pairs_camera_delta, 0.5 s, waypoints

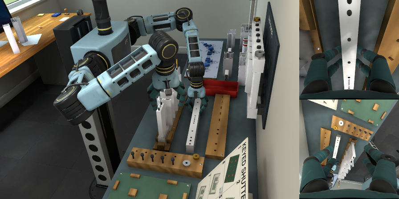R 60 6 907, 9 72 69, -99 13 0, 69, tips 19 -43 131, 19 43 131, -19 43 131, -19 -43 131. L 237 44 1340, 11 82 56, 96 6 -27, 25, tips 19 21 130, 19 -21 130, -19 -20 130, -19 21 130. Base. Camera 834, -10 -82 -56

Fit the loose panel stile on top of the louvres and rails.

R: position x=+0 y=+0 z=+0 grip=+1 thumb thumb_x=+0 thumb_y=-1 thumb_z=-1 index index_x=+0 index_y=+0 index_z=+0 middle middle_x=+0 middle_y=+0 middle_z=+0 ring ring_x=+0 ring_y=+0 ring_z=-1 | L: position x=-2 y=-15 z=-10 grip=-15 thumb thumb_x=+0 thumb_y=-33 thumb_z=-19 index index_x=+0 index_y=+48 index_z=-36 middle middle_x=+0 middle_y=+48 middle_z=-36 ring ring_x=+0 ring_y=-47 ring_z=-36 | base forward=+1 left=+0 turn_left=+0.0
